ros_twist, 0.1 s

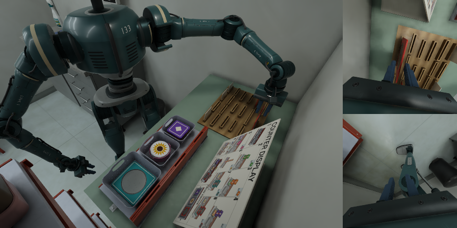R 114 -315 565, -7 41 -91, -100 2 8, 30. L 463 515 967, 0 0 -100, -91 -42 0, 24. Base. Camera 765 -76 1509, -64 30 -71, 45 89 -3

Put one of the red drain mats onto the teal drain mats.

right_twist: {linear: {x: 0.000, y: 0.000, z: 0.000}, angular: {x: 0.00, y: 0.00, z: 0.00}}
right_gripper: {position: 0.030}
left_twist: {linear: {x: 0.005, y: 0.002, z: -0.044}, angular: {x: 0.00, y: 0.00, z: 0.00}}
left_gripper: {position: 0.024}
cmd_vel: {linear: {x: 0.000, y: 0.000}, angular: {z: 0.00}}
